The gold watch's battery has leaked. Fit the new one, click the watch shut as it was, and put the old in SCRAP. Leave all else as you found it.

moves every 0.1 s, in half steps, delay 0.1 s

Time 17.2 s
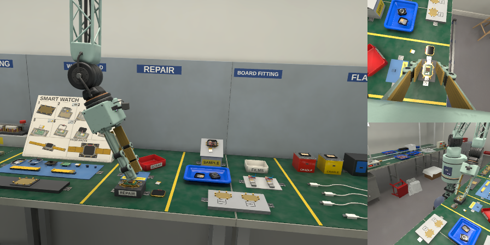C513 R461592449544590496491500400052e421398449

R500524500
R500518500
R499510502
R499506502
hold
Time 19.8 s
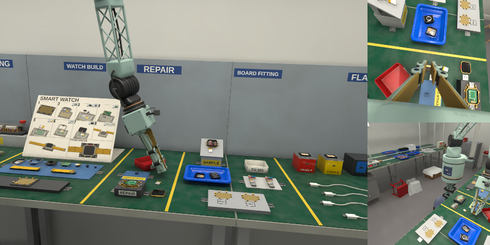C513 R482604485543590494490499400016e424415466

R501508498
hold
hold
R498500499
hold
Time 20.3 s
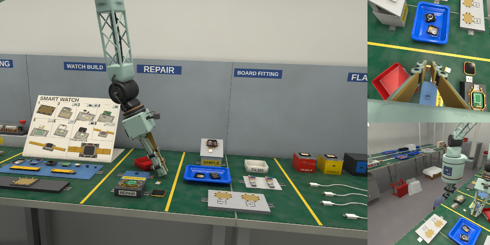C513 R483605485544590496491500400016e424416466

R500500500500500500511
hold
hold
hold
hold
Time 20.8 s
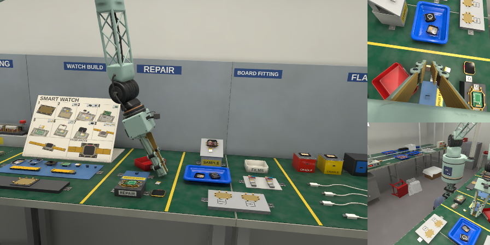C513 R482605485543590496491500400027e424415466

hold
R500500500
R500488500500496500500
R501476498500490500500
R500474493500480500500
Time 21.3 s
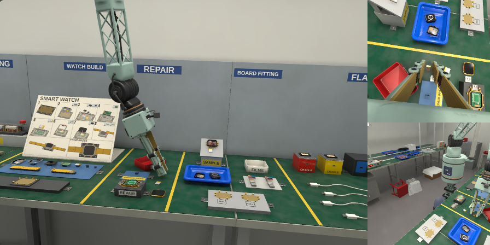C513 R482603485544590497494500400027e424413464

R500482490500472500500
R500490487500470500500
R500490487502470501500
R500494487502470501500
R501496486502470501500
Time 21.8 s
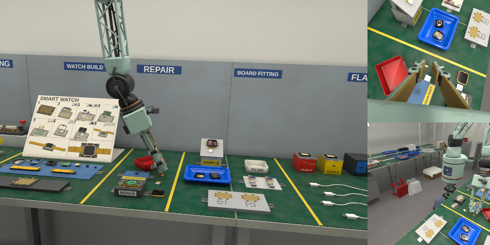C513 R482599482543590510522500403027e427408456

R498498486500468500500
R498498486500468500500
R500498487502468501500
R502498487502466501500
R501498486502466501500
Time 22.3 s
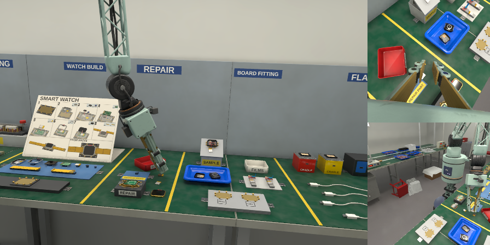C513 R482599478538590522551499414027e433407446

R498500486502466501500
R500500487502466501500
R500500487502466501500
R499502484500464503500
R499502484500464503500
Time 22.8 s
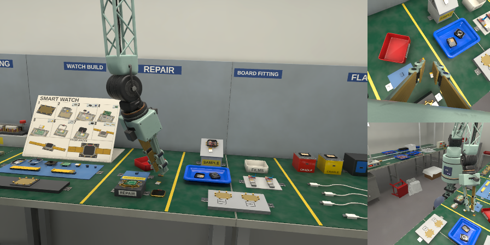C513 R482599474529590533576499435027e441406436

R499502484502466501500
R499502482502466501500
R498504479502466501500
R498506479502468501500
R498506486500480500500
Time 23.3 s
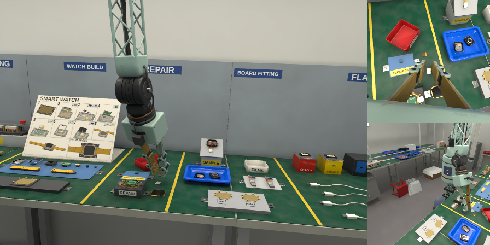C513 R481600469517590541593500463027e448408425

R499502494500492500500
R498500499
hold
hold
hold
hold
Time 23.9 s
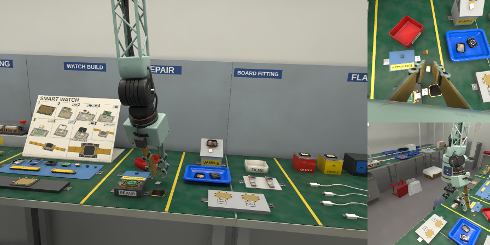C513 R481600468515590541594500466027e449408424

R503512500
R503522500
R503526500
R501520498500500500500
R500512500
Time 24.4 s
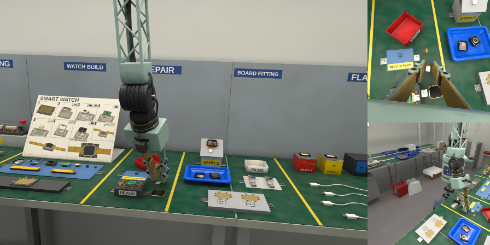C513 R482605468515590541594500466027e452412425

hold
R498500499
hold
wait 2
R500500500500500500485
hold
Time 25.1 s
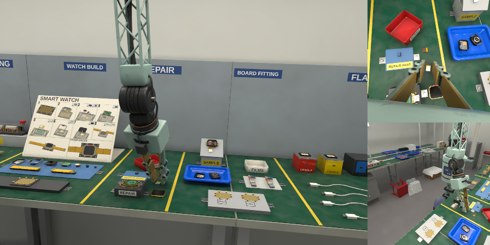C513 R482605468515590541594500466027e452413425

hold
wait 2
R500500500500500500494
R500492500500504500500
R498476499500510500500
R494464495500518500500
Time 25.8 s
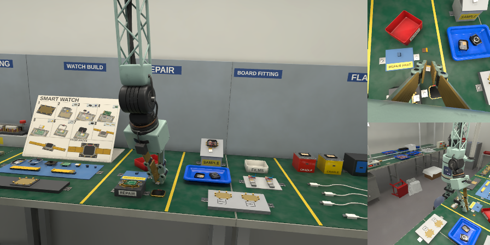C513 R482604468516590541593500464016e450410425

R490462490500528500500
R487470488499536502500
R485476484497538500500
R482482484498538499500
R480484483498540499500
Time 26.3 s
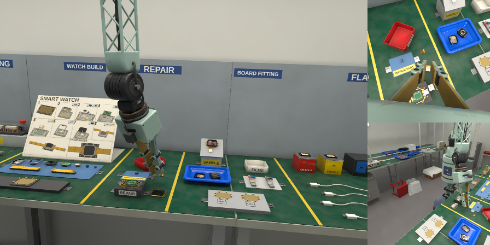C513 R478595464527590535579501438016e441402428

R481488481498540499500
R478490479497542500500
R477492478497546500500
R475492479497546500500
R477494478497548500500
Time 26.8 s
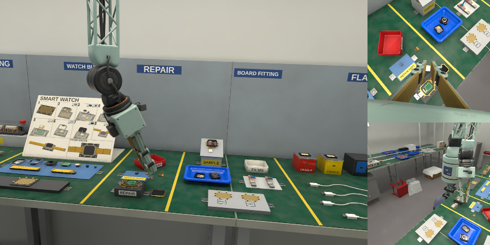C513 R472592459538590522548501412016e432398436

R475496477497550500500
R469500475496550499500
R465502469496550499500
R467506471496544499500
R475514477497534500500
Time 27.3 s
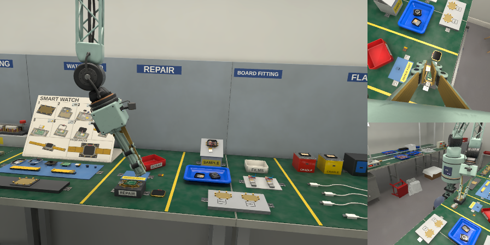C513 R464591451544590502503501400016e423398447

R485516486497520500500
R494512495
hold
hold
hold
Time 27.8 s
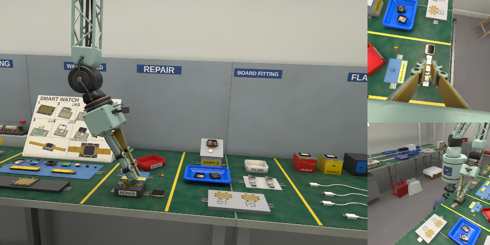C513 R461594449544590495491499400016e422400450

R500504500
R501510498
R501510498
R500508500
R500506500
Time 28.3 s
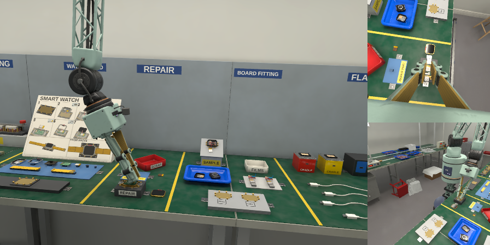C513 R461596448543590496491499400016e423402451

R500506500
hold
hold
R502502501
R500500500
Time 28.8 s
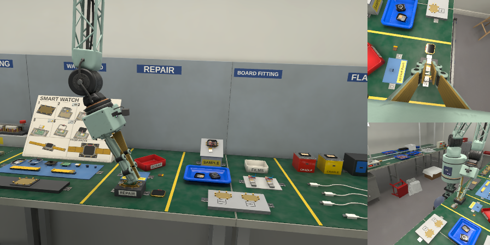C513 R461596449543590496491500400016e423402451

hold
hold
R500500500500500500539
hold
hold
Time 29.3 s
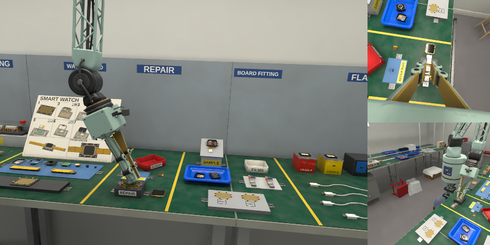C513 R461596449544590496491500400024e424402452

hold
hold
hold
R503494500
R506480499
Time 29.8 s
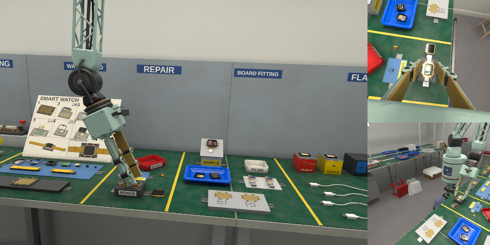C513 R461596449544590496491500400055e423401451

R524478498
R551488495
R574506495
R578518493
R569524494
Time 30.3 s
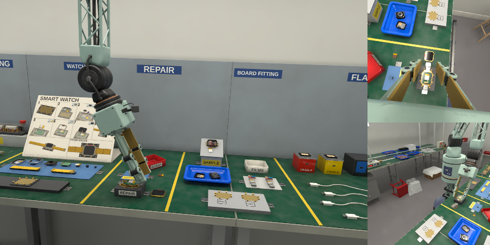C513 R473594447543590496491499400055e429401443

R551528495501500498500
R531520498
R513510500
R503502500
hold
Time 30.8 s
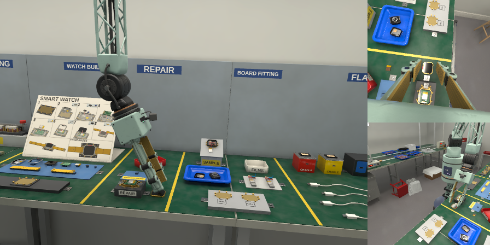C513 R483599447543590496491500400055e435405442

hold
hold
hold
hold
R499512502
R499526502
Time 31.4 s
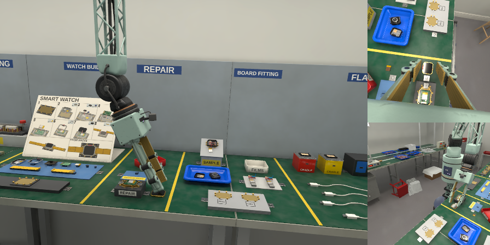C513 R483599446544590496491500400055e436406442

R500528503
R500522500
R500512500
hold
R500500500
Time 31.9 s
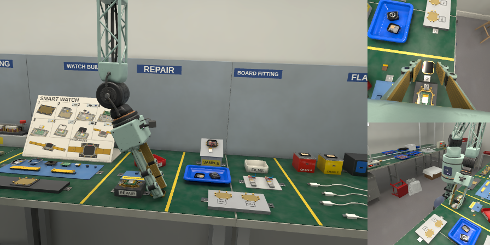C513 R483605447544590496491500400055e439411445

hold
hold
hold
R500500500500500500478
hold
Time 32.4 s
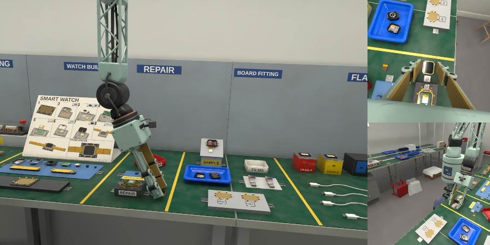C513 R483605447544590496491500400055e439411445

hold
hold
hold
hold
R498496499
R497480500500500500490
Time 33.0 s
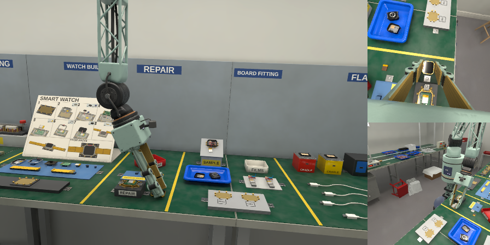C513 R483605447544590496491500400041e439411445

R492460501
R466442502
R439440505
R415456507
R410480508
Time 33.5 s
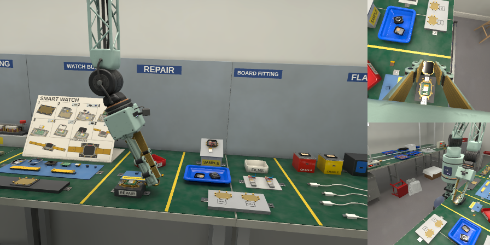C513 R474592448544590497491501400041e425398444

R426502505
R449516502
R477516501
R493510500
hold
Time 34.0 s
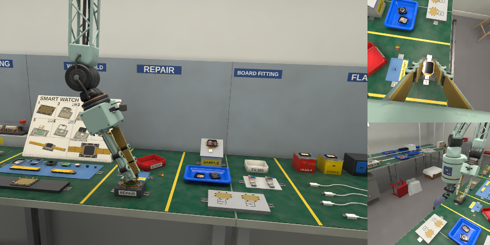C513 R459593449544590496491500400041e421399451

hold
hold
R500504500
R500510500
R500512500
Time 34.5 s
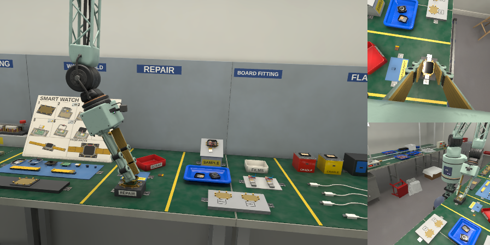C513 R460593449544590496491500400041e421400451

R500508500
R500506500
R500506500
hold
hold
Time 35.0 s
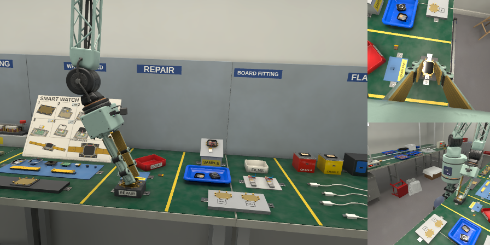C513 R460595449544590496491500400041e422401452

R500502500
hold
R500502500500500500510
R500502500500500500509
hold
hold
